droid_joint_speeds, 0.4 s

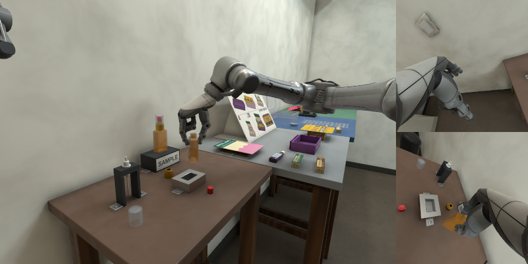R joints 26 81 -17 122 70 -68 20, 590 -430 106, 5 -13 -99, 93 38 -1, 11, tips 15 30 134, 17 66 135, 7 48 68, -11 46 60. L joints 97 44 -59 99 70 -97 72, 690 53 319, 0 0 -100, -100 0 0, 104, tips 9 10 133, 25 -112 135, 6 -113 135, -11 -113 131. Torso joints 578. Camera 446 204 292, 19 -95 -24, -98 -20 1

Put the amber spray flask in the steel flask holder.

[0.59, -0.41, -0.52, 0.32, -0.73, -1.18, 1.68, 1.00, 0.000, 0.000, 0.000, 0.000, 0.000, 0.000, 0.000, 0.000, 0.000, 0.000, 0.000, 0.000, 0.00, 0.00, 0.00, 0.00, 0.00, 0.00, 0.00, 0.00, 0.000, 0.000, 0.000, 0.000, 0.000, 0.000, 0.000, 0.000, 0.000, 0.000, 0.000, 0.000, 0.000]
